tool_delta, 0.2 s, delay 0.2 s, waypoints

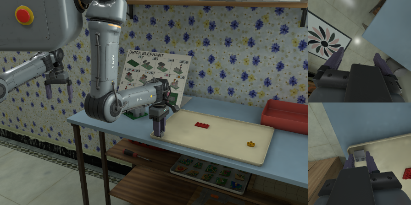R 17 597 1116, 0 100 0, 51 0 86, 37. L -467 496 1295, 0 100 0, 100 0 -8, 94. Base. Camera 626, 0 38 92, 100 1 0

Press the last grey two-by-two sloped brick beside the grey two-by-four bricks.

R500500505500500500500 L500500500 B500500500
